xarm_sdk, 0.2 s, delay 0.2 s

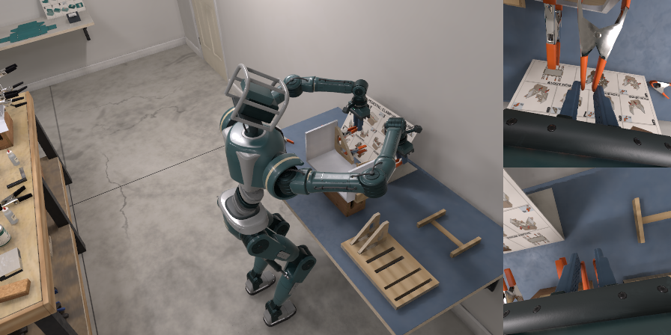R 562 -284 1032, 30 1 -95, -1 -100 -1, 24. L 563 7 1028, 1 0 -100, 8 100 0, 21. Base. Camera -464 -1204 2163, 27 71 -65, 89 -45 -12
right.set_servo_cartesian([561.7, -283.7, 1031.6, -179.2, -17.6, -0.6])
right.set_gripper_position(182)
left.set_servo_cartesian([562.5, 7.3, 1028.3, 179.8, 0.5, 175.3])
left.set_gripper_position(166)
base.move(0.0, 0.0, 0.0)

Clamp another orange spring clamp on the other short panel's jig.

right.set_servo_cartesian([561.7, -283.8, 1031.8, -179.2, -17.6, -0.6])
right.set_gripper_position(390)
left.set_servo_cartesian([561.9, 7.4, 1028.7, 179.8, 0.5, 175.3])
left.set_gripper_position(390)
base.move(-0.2, 0.2, 0.0)
